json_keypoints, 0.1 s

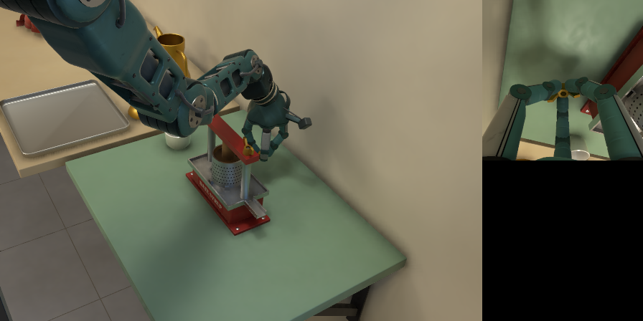R 521 282 58, 0 0 -100, -100 2 0, 12, tips 0 -11 151, 11 6 151, -17 10 152. Base. Camera 6 -535 792, 38 69 -62, 89 -45 5
{"arm": {"points": [521.3, 282.5, 177.6, 537.5, 282.2, 57.7, 505.4, 282.8, 57.6], "thumb": [0.0, -10.6, 151.5], "index": [10.9, 6.3, 151.5], "middle": [-17.4, 10.0, 152.2]}, "base": [0.0, 0.0, 0.000]}

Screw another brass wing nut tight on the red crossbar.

{"arm": {"points": [510.6, 283.8, 228.5, 520.7, 284.8, 108.5, 500.8, 282.8, 108.5], "thumb": [0.0, -3.4, 147.8], "index": [1.8, 0.8, 146.3], "middle": [-3.3, 3.0, 146.2]}}
